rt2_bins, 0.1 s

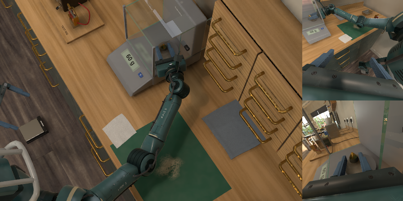R 766 -357 1019, 85 48 -21, 49 -87 0, 36. L 342 48 1147, 5 -81 -59, -99 2 -12, 110. Camera -174 -531 2667, 39 9 -91, 23 -97 0

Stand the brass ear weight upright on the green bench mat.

0 128 128 128 128 128 128 171 128 128 128 128 128 128 0
